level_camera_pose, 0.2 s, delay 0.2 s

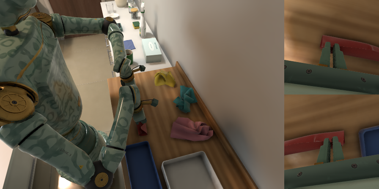R -1 673 406, 25 96 7, 23 1 -97, 8. L -44 676 586, 25 97 7, 23 1 -97, 8. Base. Camera 767, -1 77 64, 100 1 0
R500668352525596507523501403008 L489669396525597507523501403008 B500500500

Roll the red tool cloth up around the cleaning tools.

R495669351528596507523500403008 L485669395528596507523501403008
